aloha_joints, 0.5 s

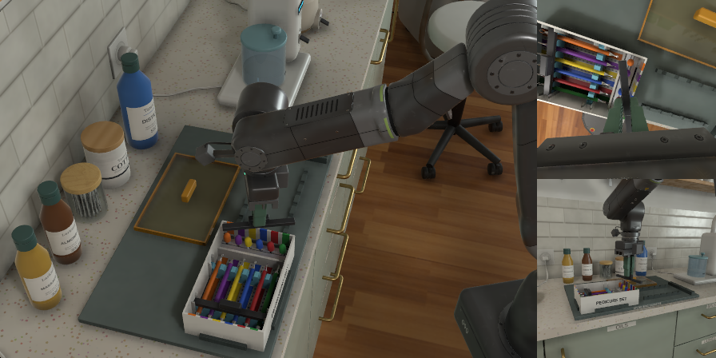R joints 19 33 80 0 65 -16, 523 -231 117, 2 -1 -100, -6 -100 1, 11. Torso joints 441. Base. Camera 664 570 1007, -14 -70 -70, -98 19 0
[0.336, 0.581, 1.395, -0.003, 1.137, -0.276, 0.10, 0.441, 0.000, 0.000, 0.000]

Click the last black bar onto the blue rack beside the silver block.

[0.212, 0.608, 1.391, -0.005, 1.097, 0.244, 0.00, 0.441, 0.000, 0.000, 0.000]
